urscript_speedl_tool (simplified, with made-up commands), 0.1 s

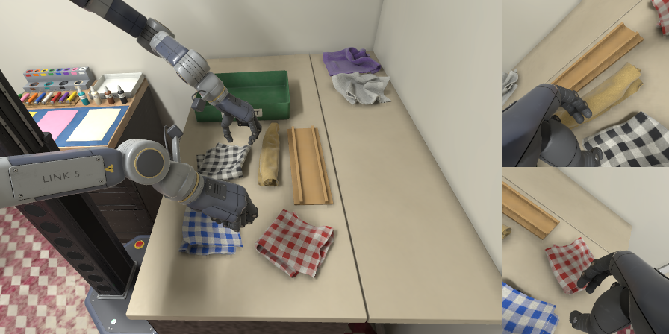R -76 515 383, -1 99 10, 100 1 2, 32, tips 15 23 125, 24 70 126, 6 70 125, -10 41 66, -22 40 59. L -67 558 694, -6 100 1, -100 -6 5, 43, tips 15 -18 124, 23 -76 125, 6 -76 125, -10 -40 66, -22 -39 59. Base. Camera 641, -5 70 72, 100 7 0

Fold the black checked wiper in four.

right: speedl(in_tool([0.000, 0.000, 0.000, 0.00, 0.00, 0.00]), a=5)
right: rq_move(170)
right: set_thumb([0.000, 0.000, 0.000])
right: set_index([0.000, 0.000, 0.000])
right: set_middle([0.000, 0.000, 0.000])
right: set_ring([0.000, 0.000, 0.000])
right: set_little([0.000, 0.000, 0.000])
left: speedl(in_tool([-0.008, 0.001, -0.012, 0.06, 0.08, 0.00]), a=5)
left: rq_move(141)
left: set_thumb([0.000, 0.000, 0.000])
left: set_index([0.000, 0.000, 0.000])
left: set_middle([0.000, 0.000, 0.000])
left: set_ring([0.000, 0.000, 0.000])
left: set_little([0.000, 0.000, 0.000])
set_base([0.000, 0.000, 0.00])
